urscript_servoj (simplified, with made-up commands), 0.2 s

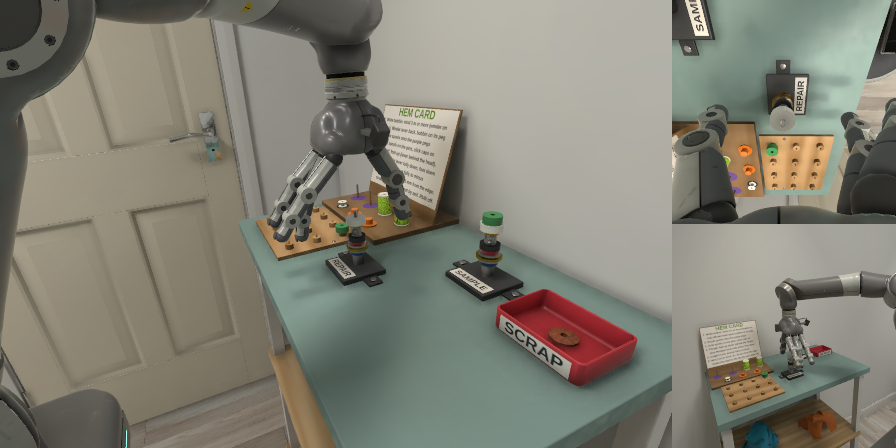R joints 45 29 83 90 -62 104 -167, 546 122 94, 0 0 -100, -99 13 0, 150, tips 0 -86 178, 30 122 159, 0 87 179, -30 120 160. Torso joints 488. Base. Camera 293 -341 300, 40 84 -38, 89 -46 -8
servoj([0.7874, 0.5048, 1.4405, 1.5689, -1.0761, 1.8205, -2.9156])
rq_move(4)
set_thumb([0.000, -0.086, 0.178])
set_index([0.030, 0.122, 0.159])
set_middle([0.000, 0.087, 0.179])
set_ring([-0.030, 0.120, 0.160])
set_torso([0.488])
set_base([0.000, 0.000, 0.0000])

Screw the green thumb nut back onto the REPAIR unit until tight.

rq_move(0)
set_thumb([0.000, -0.092, 0.176])
set_index([0.030, 0.124, 0.157])
set_middle([0.000, 0.090, 0.179])
set_ring([-0.030, 0.124, 0.157])
set_base([0.000, 0.000, 0.0002])
